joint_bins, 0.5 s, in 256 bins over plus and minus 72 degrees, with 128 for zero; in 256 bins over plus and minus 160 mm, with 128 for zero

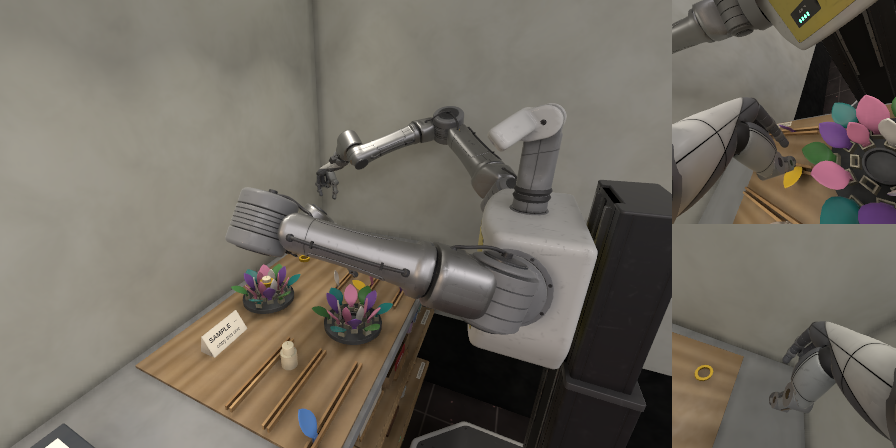R joints 113 75 -113 104 77 -55 73, 725 -361 253, 0 0 -100, 97 -26 0, 34, tips 13 16 134, 16 86 135, 7 48 80, -11 44 71. L joints 101 40 -108 100 -19 49 71, 450 -64 129, -3 -21 -98, 78 61 -15, 7, tips 16 -34 134, 16 -68 135, 7 -47 80, -10 -43 71. Torso joints 628. Base. Camera 101 726 641, 44 -81 -38, -88 -47 -3

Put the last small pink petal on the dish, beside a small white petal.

128 128 128 128 128 128 128 83 128 128 128 128 128 128 128 128 128 128 128 128 126 92 135 82 128 173 93 18 128 128 128 128 128 128 128 128 128 128 128 128 128 128 128 128
